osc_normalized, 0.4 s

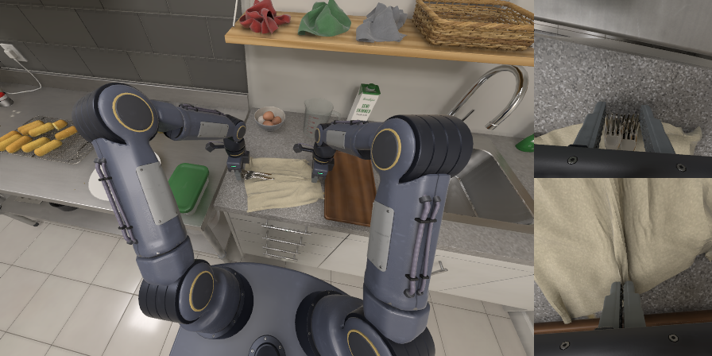R 518 -79 22, 0 0 -100, 100 0 0, 2. L 490 215 22, 0 0 -100, 99 11 0, 38. Base. Head 11 54. Camera 46 15 635, 58 12 -81, 20 -98 0

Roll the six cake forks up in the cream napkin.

[0.002, -0.034, -0.003, 0.000, 0.000, 0.000, 1.00, -0.007, 0.029, 0.002, 0.000, 0.000, 0.000, 0.41, 0.000, 0.000, 0.000, 0.000, 0.000]
